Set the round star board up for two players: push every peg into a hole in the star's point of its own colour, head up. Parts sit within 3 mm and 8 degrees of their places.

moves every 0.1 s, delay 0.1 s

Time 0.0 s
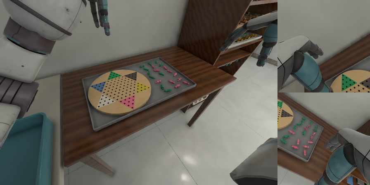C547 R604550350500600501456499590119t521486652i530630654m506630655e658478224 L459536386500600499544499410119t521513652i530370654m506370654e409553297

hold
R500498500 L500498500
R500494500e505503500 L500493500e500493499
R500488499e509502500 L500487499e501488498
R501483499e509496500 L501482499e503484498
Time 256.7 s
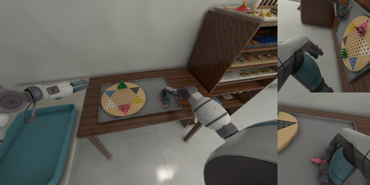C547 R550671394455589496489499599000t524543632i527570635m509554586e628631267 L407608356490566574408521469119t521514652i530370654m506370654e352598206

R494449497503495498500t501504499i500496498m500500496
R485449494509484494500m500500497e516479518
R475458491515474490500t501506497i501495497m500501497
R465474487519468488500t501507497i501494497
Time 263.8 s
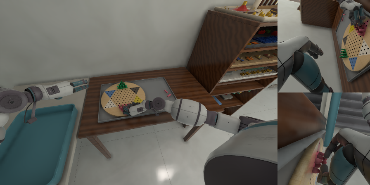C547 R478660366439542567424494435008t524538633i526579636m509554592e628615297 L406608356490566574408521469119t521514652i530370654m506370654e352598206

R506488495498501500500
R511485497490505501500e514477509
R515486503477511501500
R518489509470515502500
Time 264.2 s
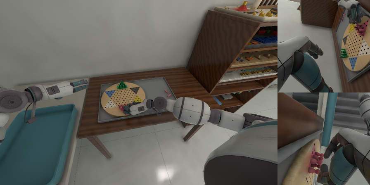C547 R481655365441547566422489438009t524538633i526579636m509554593e632610299 L406608356490566574408521469119t521514652i530370654m506370654e352598206

R519493511470516502500
R519497511473517502500e510479506
R521497512476518502500e509493494
R522499511478519502500e509505484
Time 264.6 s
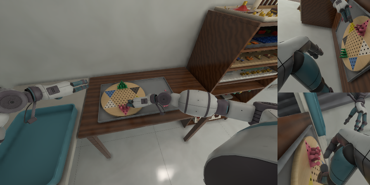C547 R490653369453571553412466468009t524538633i526579636m509554593e637597305 L407608356490566574408521469119t521514652i530370654m506370654e352598205

R523500511480520503500e507514477
R522500512482522504500
R522500512482525504500
R524500512482528505500
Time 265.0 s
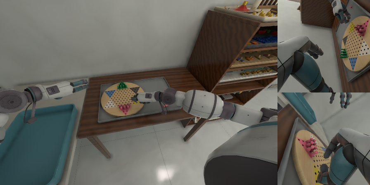C547 R499653373463583541410457506009t524538633i526579636m509554593e640602296 L407608356490566574407521469119t521514652i530370654m506370654e352598206

R526501513483530506500e482555446
R529502513483534507500e480548451
R530502513483538508500e479539458
R530501513485541510500e477536463
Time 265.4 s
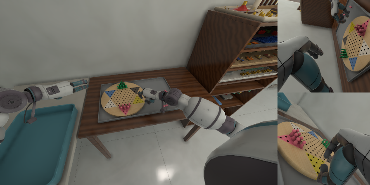C547 R511654378470590531427458554009t524538633i526579636m509554593e635621276 L406608356490566574408522469119t521514652i530370654m506370654e352598206

R530501513487542510500e475533469
R530502511489543510500e475528477
R528500511491543510500e470527482
R527501510493543510500e462530486
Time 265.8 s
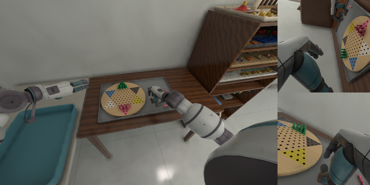C547 R524654383473592528480466592009t524538633i526579636m509554593e626633264 L407608356490566574407521469119t521514652i530370654m506370654e352598206

R526501510495544510500e446538486
R525501509496546510500e429543487
R524500509497546509500e419540493
R522500509498546508500e417531502
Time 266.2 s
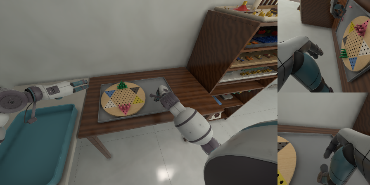C547 R537654388477590536545477586009t524538633i526579636m509554593e605648258 L406608356490566574407521469119t521514652i530370654m506370654e352598206

R522502509499546507500e419523512
R520502509499546506500e429513524
R519503509499546505500e437505534
R516502509500546504500e437498539
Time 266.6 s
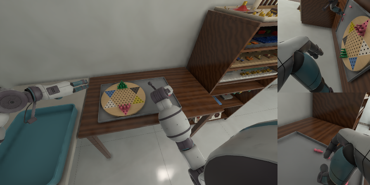C547 R548655392492589546592488539009t524538633i526579636m509554593e574658261 L407608356490566574408521468119t521514652i530370654m506370654e352598206

R513504508499546504500e437493541
R509504507499545503500e440488543
R506504507500543503500e432483540
R504506506500542502500e414475536
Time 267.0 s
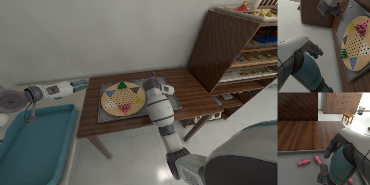C547 R557656395516589544596496473009t524538633i526579636m509554593e548656277 L406608356490566574408521468119t521514652i530370654m506370654e352598206

R502507506500542502500e407464538
R498511503499533501500e432467531
R496515502499519500500e467480519
R498513501500508499500e489492507
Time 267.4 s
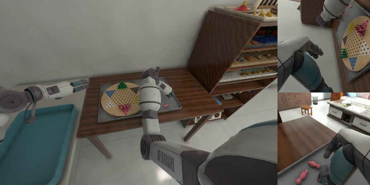C547 R560659396534589530566501425009t524538633i526579636m509554593e516644292 L407608356490566574408521468119t521514652i530370654m506370654e352598206

hold
R499500500
hold
hold
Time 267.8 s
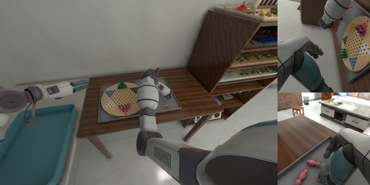C547 R559663396537589528560500420009t524538633i526579636m509554593e513642293 L406608356490566574407521469119t521514652i530370654m506370654e352598206

hold
R511509505499501501500e513502506
R520517509e525505509
R517519507e523506505
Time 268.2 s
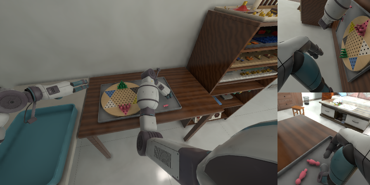C547 R561664397536589527560500420009t524538633i526579636m509554593e515642294 L407608356490566574408521469119t521514652i530370654m506370654e352598206

R506515503e514504500
R500510500e508503498
R499507499e505502498
R499505499
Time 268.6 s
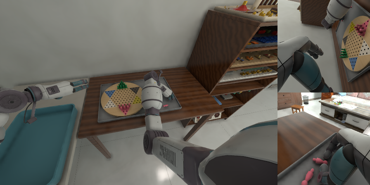C547 R565671399536589526559500419009t524538633i526579636m509554593e522644295 L406608356490566574407521469119t521514652i530370654m506370654e352598206

R500503500
hold
Ri500501500
Rt499499501
hold
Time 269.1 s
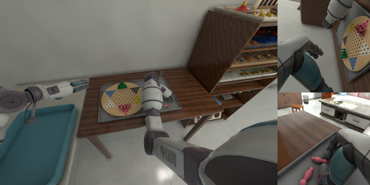C547 R565672399536589527559500420008t525538633i526579635m509554593e522644295 L407608356490566574408521469119t521514652i530370654m506370654e352598206

Rt499501501i500498500
Rt499504501i500495500
R501502500
Ri500495500
R501503500t500503500i501495500
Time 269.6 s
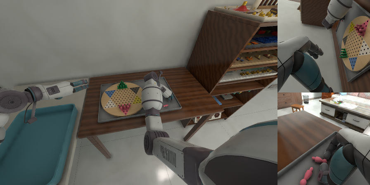C547 R565672399536589527559500420004t525540633i527575635m509554593e522644295 L407608356490566574408521469119t521514652i530370654m506370654e352598206

Ri501495500
Rt499498500i500499500
Rt500502499i501497498m500500498
Rt500506497i501494496m500499496
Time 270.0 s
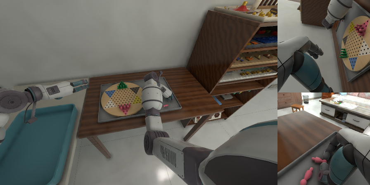C547 R565672399536589527559500420001t525541633i527571636m509554593e522644295 L407608356490566574408521469119t521514652i530370654m506370654e352598206

Rt501509496i502492495
R501500500m500500496
R501491500t500509497i501491496m500500496e495498501
R500478500t500507498i500493497m500500496e487495503
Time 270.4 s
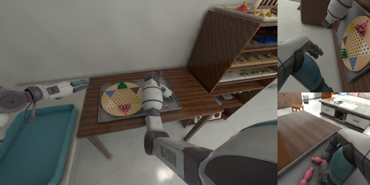C547 R565671399536589526559500420000t525543632i528570634m509554588e522644295 L407608356490566574408521469119t521514652i530370654m506370654e352598206

R497460499500497500500t500504500i500496499m500500496e481492502
R495448497499491499500m500500496e485495498
R492449495499477498500t501505498i501495498m500500496e512512484
R488462492497463497500t501506497i501494497m500500496e543528470
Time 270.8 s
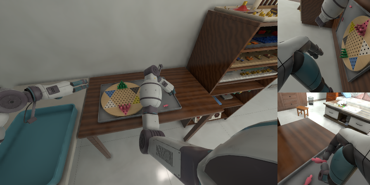C547 R563653398533590530567500426000t524542633i527570635m509554583e516642295 L407608356490566574408521469119t521514652i530370654m506370654e352598206

R484475489496457496500t501507496i501493496m500501497e550531462
R480481488497455495500t502508496i502492496e543525460
R476488487496455495500t502509496i502491495m500502499e549522461
R472492486496455494500e553517464
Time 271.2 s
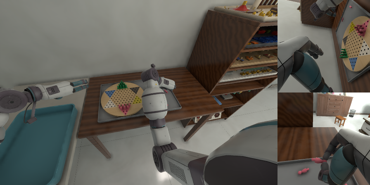C547 R554642394516590541598491480000t524543632i528570635m509555579e533653281 L406608356490566574407521469119t521514652i530370654m506370654e352598206

R470496485496455493500t501510496i501491495e551513465
R469499485496455492500e551509468
R468500485496455491500e554504473
R467500484497456490500e557499480
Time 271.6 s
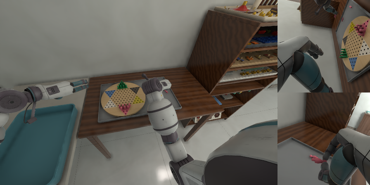C547 R541640388501592539587480544000t524543632i527570635m509556579e555658268 L407608356490566574407521469119t521514652i530370654m506370654e352598206

R466501484498456489500e554497483
R465501484499456488500e552494487
R464500485500456488500e557487496
R464500484502457487500e563480506
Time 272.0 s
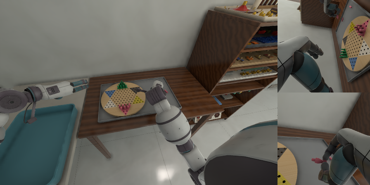C547 R526640382496594535539469587000t524543632i527570635m509556579e577657261 L407608356490566574407521469119t521514652i530370654m506370654e352598206

R464501483504457486500e564475514
R463502483505458485500e561471522
R461500483507458484500
R460500483510459484500
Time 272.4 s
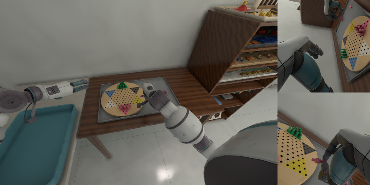C547 R512639376497593537482463591000t524543632i527570635m509556579e602648267 L407608356490566574407521469119t521514652i530370654m506370654e352598206

R459501482512460484500
R459502481514461483500
R460501480516462483500
R460502480519463484500t503510496i502491496
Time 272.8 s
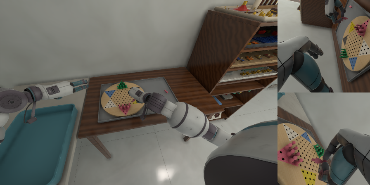C547 R492639368496584555422463550000t524543632i527570635m509556579e617633283 L407608356490566574408521469119t521514652i530370654m506370654e352598206

R462503482522465484500
R466505483525467483500
R472506485528471483500
R479507488528475484500
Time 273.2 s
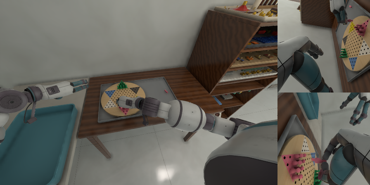C547 R477638362485566574403476502000t525543633i528570635m509556579e621621298 L407608356490566574408521468119t521514652i530370654m506370654e352598206

R488509493521482488500
R495511497513489493500
R499509499506495497500
R500505500t502506498i501493497
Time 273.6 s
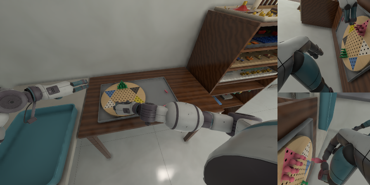C547 R471640359474544586404499472000t525543633i528570635m509556579e621617304 L407608356490566574408521469119t521514652i530370654m506370654e352598206

Rt502504499i500496498
hold
hold
R500511500499500500500
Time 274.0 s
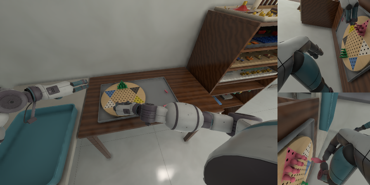C547 R471642359473542587404500471000t526543633i527570636m509556579e621617304 L407608356490566574408521469119t521514652i530370654m506370654e352598206

R500521500498500501500
R500523500
R500519501
R500519500
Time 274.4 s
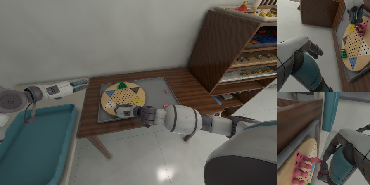C547 R471649359473544586404499471000t526543633i527570636m509556579e621619301 L407608356490566574408521469119t521514652i530370654m506370654e352598206

R500518499
R500512500
R500506500
hold
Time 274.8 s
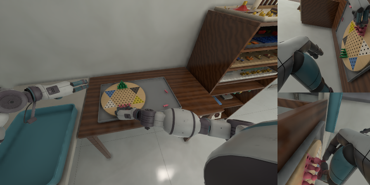C547 R470656359473544586404499471000t526543633i527570636m509556579e620622298 L407608356490566574408521469119t521514652i530370654m506370654e352598206

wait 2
R500500501
hold
R501501501
R501502500
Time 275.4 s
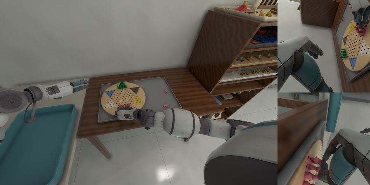C547 R470656359473544586404499471000t526543633i527570636m509556579e620622298 L407608356490566574408521469119t521514652i530370654m506370654e352598206

R500503500
R499503500
hold
hold
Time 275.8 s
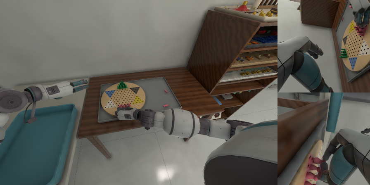C547 R471657359473544586404499471000t526543633i527570636m509556579e620623297 L407608356490566574408521469119t521514652i530370654m506370654e352598206

hold
R500501500t500505498
R500503499
R500504499
R500505500
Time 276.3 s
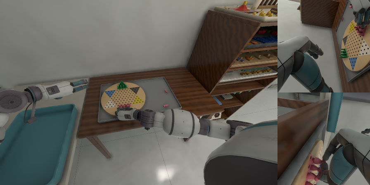C547 R471657359473544586404499471000t526543633i527570636m509556579e620623297 L407608356490566574408521469119t521514652i530370654m506370654e352598206

R500504500
hold
hold
Rt500503498i501497498
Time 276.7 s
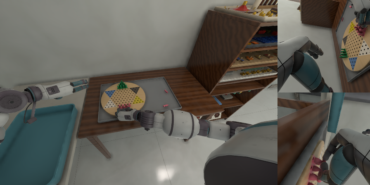C547 R470659359473544586404499471000t525543633i527570636m509556579e620624296 L407608356490566574408521469119t521514652i530370654m506370654e352598206

Rt500501499i500499499
Rt500499500i500501500
R500501500
Rt500499500i500501500
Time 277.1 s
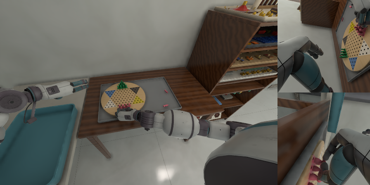C547 R470659359473544586404499471001t525542633i527571635m509556579e620624296 L407608356490566574408521469119t521514652i530370654m506370654e352598206

Rt500498500i500502500
Rt500496500i499503500
Rt500494500i499508500m500499506
Rt499496500m500500507
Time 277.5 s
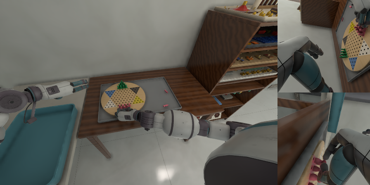C547 R470659359473544586404499471005t525540633i527573636m509556579e620624296 L407608356490566574408521469119t521514652i530370654m506370654e352598206

Rt499499500m500500507
Ri500501500m500500507
R500499500m500499506
Rm500499505
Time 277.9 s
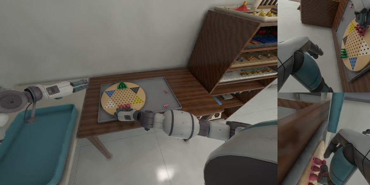C547 R470659359473544586404499471010t524537633i526579635m509556587e620624296 L407608356490566574408521469119t521514652i530370654m506370654e352598206

R500498500m500499503
R501497499
R503492496500502500500
R505487495500507500500
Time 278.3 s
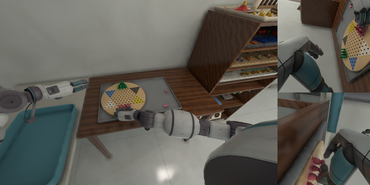C547 R471658359473544586404499471009t524537633i526579635m509554593e620624296 L407608356490566574408521469119t521514652i530370654m506370654e352598206

R508486499499520499500e483527476
R512488506498533498500e461547463
R519491513496542498500e443556457
R525494518495546499500e431554460
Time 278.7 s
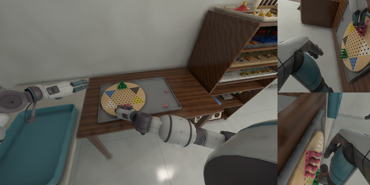C547 R476653360504547588400500504009t524538633i526579635m509554593e612634288 L406608356490566574407521469119t521514652i530370654m506370654e352598206

R531496524494548500500e426544469
R537498527494548501500e426533481
R541498530494548502500e429522491
R543500531494548504500e433514501
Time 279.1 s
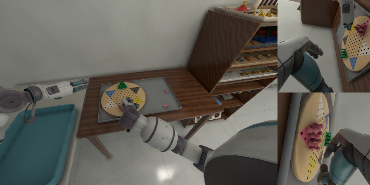C547 R494652370556555562425502566009t524538633i526579635m509554593e585652275 L407608356490566574408521469119t521514652i530370654m506370654e352598206

R544499534496548506500e438506510
R547500534497547508500e445500518
R550499535499546510500e453495524
R553499536500546511500e460490529
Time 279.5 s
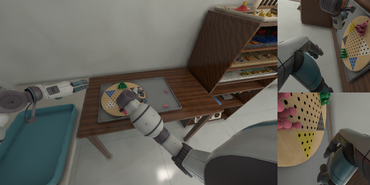C547 R512653381575564517476502597009t524538633i526579635m509554593e560655279 L407608356490566574408521469119t521514652i530370654m506370654e352598206

R556499537502545511500e468486533
R558499539505544511500e476483536
R560500539508541511500e484482536
R561500538510538511500e490481536
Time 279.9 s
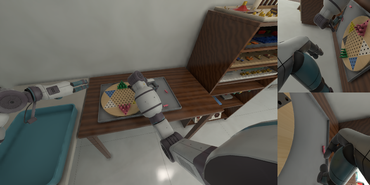C547 R539653396554578469548501588009t524538633i526579635m509554593e546650292 L407608356490566574408521469119t521514652i530370654m506370654e352598206

R558504536513536512500e494482530
R553510532516534513500e496485524
R537516522514525509500
R517520510509513504500
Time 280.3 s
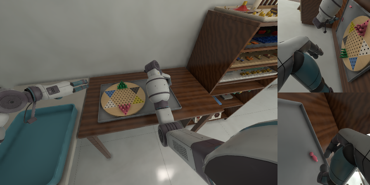C547 R561657409519592465586502552009t524538633i526579635m509554593e542642305 L406608356490566574408521469119t521514652i530370654m506370654e352598205

R504515503505505500500
hold
hold
hold
